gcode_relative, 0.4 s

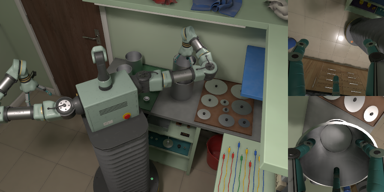R 213 -595 294, 0 0 -100, -64 77 0, 111, tips 0 -65 147, 54 32 148, -53 33 148. L 294 368 333, 0 0 -100, 0 -100 0, 142, tips 0 82 147, 71 -41 147, -71 -41 147. Base. Camera -833 151 1351, 62 -26 -74, -42 -91 -3

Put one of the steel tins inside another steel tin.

T1 G91 G1 X-0.7 Y0.1 Z-37.9 A0.0 B0.0 C0.0 S142.1
T1 M100 (middle) -0.7 -1.3 0.0
